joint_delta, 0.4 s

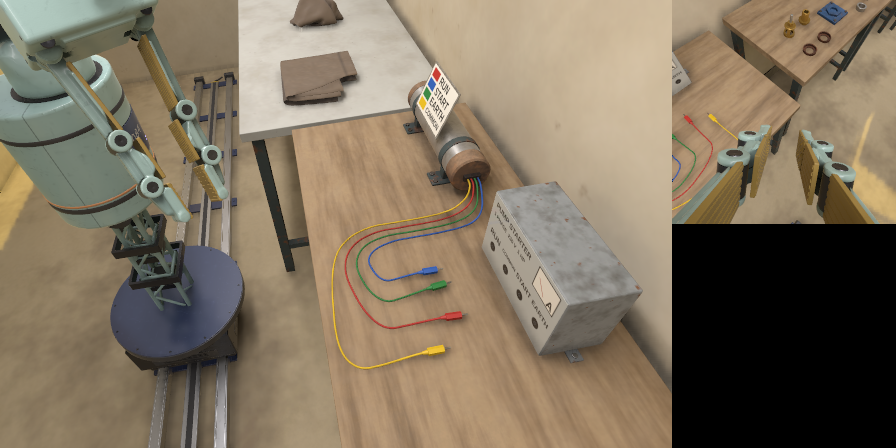R joints 58 19 125 34 2 143, 431 -637 451, 31 -47 -83, -82 -58 2, 32. Torso joints 277. Camera 553 -990 740, 5 68 -73, 99 -15 -8

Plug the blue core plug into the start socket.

R497514490747529236500
